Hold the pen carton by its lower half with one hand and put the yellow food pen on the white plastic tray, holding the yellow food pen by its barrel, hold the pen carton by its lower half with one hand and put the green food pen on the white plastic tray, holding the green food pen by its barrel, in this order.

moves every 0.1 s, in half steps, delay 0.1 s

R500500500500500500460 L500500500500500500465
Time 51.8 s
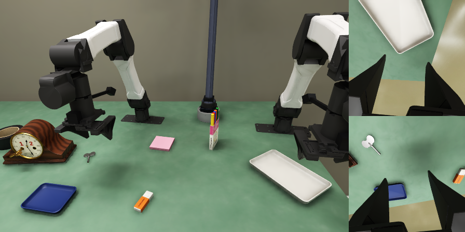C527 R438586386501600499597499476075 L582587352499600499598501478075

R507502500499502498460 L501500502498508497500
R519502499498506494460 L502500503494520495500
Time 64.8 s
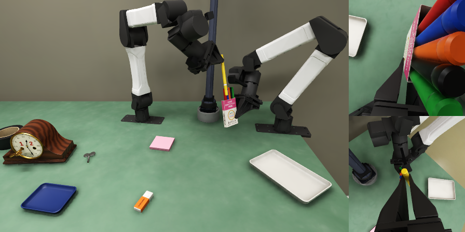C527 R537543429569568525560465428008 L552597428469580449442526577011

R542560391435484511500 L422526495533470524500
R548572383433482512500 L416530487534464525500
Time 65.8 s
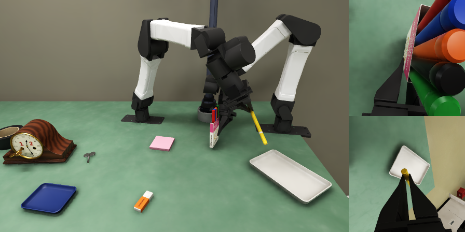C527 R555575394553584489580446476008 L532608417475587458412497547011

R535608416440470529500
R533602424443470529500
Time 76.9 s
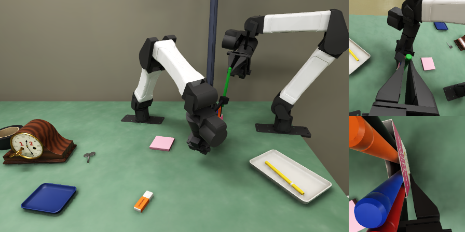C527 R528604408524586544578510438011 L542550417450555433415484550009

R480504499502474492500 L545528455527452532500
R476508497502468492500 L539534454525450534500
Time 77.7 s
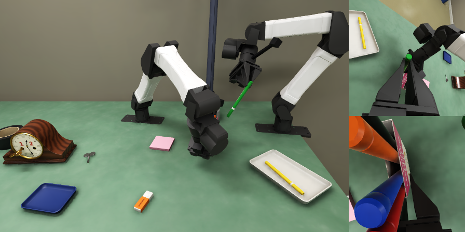C527 R526606406521585548587506451011 L554558404468556424411454504009

L534542472517448539500
L532540476517448539500
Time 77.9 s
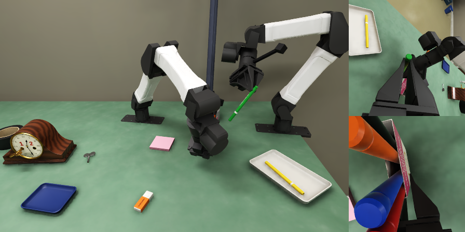C527 R525606406521585548587506451011 L557561401473556422415448491009

L530540480515448540500
L529540483515450543500
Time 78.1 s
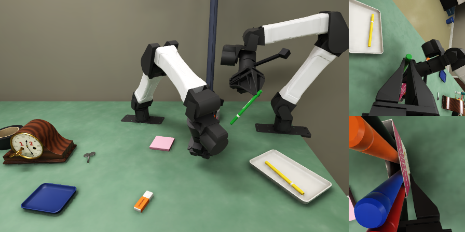C527 R525606406521585548587506451011 L560564399479557420421442480009

L529540485514450541500
L530540487514450541500
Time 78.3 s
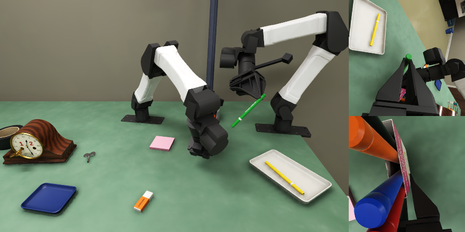C527 R525606406521585548587506451011 L562566398483557420429436469009

L528540488512452543500
L524540489512452543500
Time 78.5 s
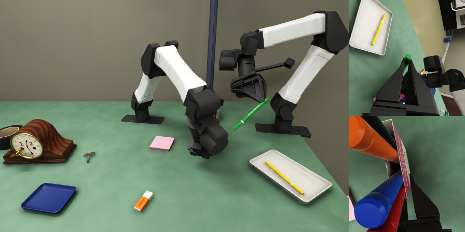C527 R525606406521585548587506451011 L564568396488558419439432460009

L521540488510452544500
L518540490509452545500
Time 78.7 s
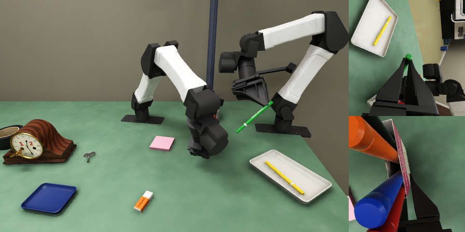C527 R525606406521585548587506451011 L567571395492558419450428453009

L516538492509454545500
L513536494507454546500
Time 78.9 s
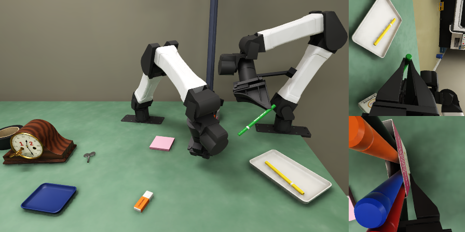C527 R525606406521585548587506451011 L569573394496559419462424447009

L509534496507454546500
L505532497507454546500
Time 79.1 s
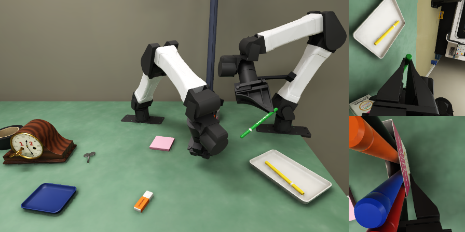C527 R525606406521585548587506451011 L570575393499560420475422442009

L501532497505454547500
L498530497505454547500
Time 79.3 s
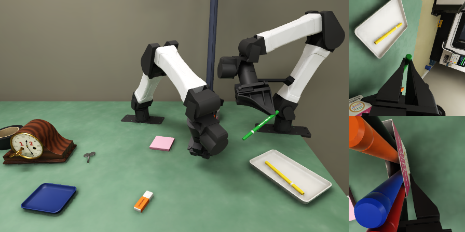C527 R525606406521585548587506451011 L571577392503560420489421440009

L495528496505454547500
L493526497504454548500
